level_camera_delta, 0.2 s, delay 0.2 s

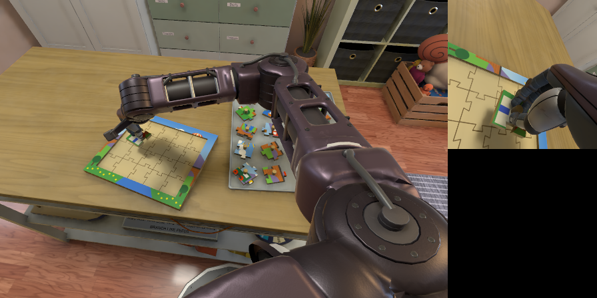R -230 453 369, 1 100 1, -71 0 71, 5, tips 12 30 104, 20 48 105, 5 46 105, -8 35 51, -18 34 46. Base. Head -34 55. Camera 534, 0 82 57, 100 0 0

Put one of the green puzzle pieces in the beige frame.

R426508459500476501495t500505499i499497499m500498499l501500499 B500500500
